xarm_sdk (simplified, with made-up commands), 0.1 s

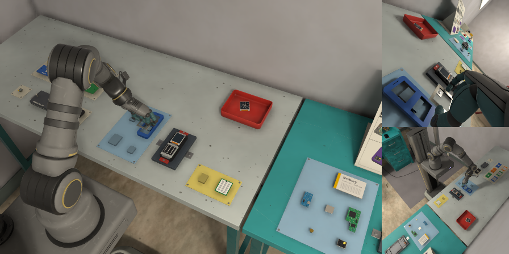R 449 62 62, 2 -1 -100, 0 -100 1, 22, tips 14 15 91, 14 62 92, 5 38 53. Base. Camera -122 -498 962, 53 36 -77, 49 -87 -7
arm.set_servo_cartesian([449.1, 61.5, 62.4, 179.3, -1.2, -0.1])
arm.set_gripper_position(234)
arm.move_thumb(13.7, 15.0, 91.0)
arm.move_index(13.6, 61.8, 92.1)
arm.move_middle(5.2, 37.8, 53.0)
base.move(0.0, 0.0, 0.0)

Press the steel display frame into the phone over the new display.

arm.set_servo_cartesian([457.0, 0.5, 64.9, 179.5, -2.1, -0.1])
arm.set_gripper_position(73)
arm.move_thumb(13.5, 21.9, 89.0)
arm.move_index(14.7, 53.8, 89.7)
arm.move_middle(5.2, 37.3, 53.7)
base.move(0.1, 0.1, 0.0)
